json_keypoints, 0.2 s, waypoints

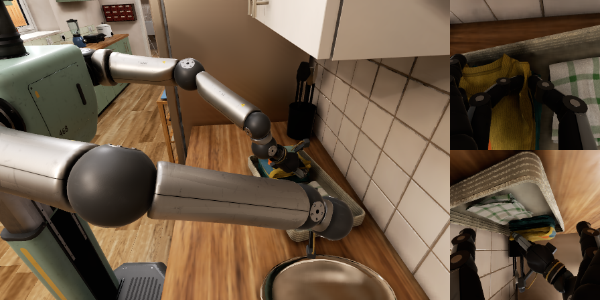R 738 -111 1013, 8 71 -70, -99 11 0, 126, tips 0 -75 145, 23 102 129, 0 74 147, -23 103 129. L 803 119 983, 68 36 -64, 17 -93 -33, 2, tips 0 12 145, 23 -78 145, 0 -8 145, -23 -87 141. Base. Camera 547 -572 1524, -3 84 -55, 100 0 -4
{"right": {"points": [728.4, -196.2, 1097.6, 810.3, -119.4, 1013.1, 665.1, -103.2, 1013.4], "thumb": [0.0, -75.4, 145.3], "index": [23.0, 102.3, 129.4], "middle": [0.0, 74.2, 146.7], "ring": [-23.0, 102.6, 129.3]}, "left": {"points": [722.2, 76.0, 1059.7, 805.2, 109.0, 978.9, 801.5, 129.0, 986.1], "thumb": [0.0, 11.7, 144.7], "index": [23.0, -77.7, 144.9], "middle": [0.0, -7.6, 145.3], "ring": [-23.0, -86.9, 141.4]}, "base": [0.0, 0.0, 0.000]}

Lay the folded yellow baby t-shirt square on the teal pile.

{"right": {"points": [728.3, -195.9, 1097.7, 810.2, -119.2, 1013.1, 665.0, -103.0, 1013.3], "thumb": [0.0, -74.6, 145.3], "index": [23.0, 102.2, 129.4], "middle": [0.0, 73.4, 146.5], "ring": [-23.0, 102.9, 129.1]}, "left": {"points": [721.2, 71.2, 1055.1, 804.9, 109.7, 977.7, 801.6, 127.8, 985.6], "thumb": [0.0, -0.2, 139.6], "index": [23.0, -77.8, 144.7], "middle": [0.0, 7.4, 138.3], "ring": [-23.0, -89.5, 139.6]}}
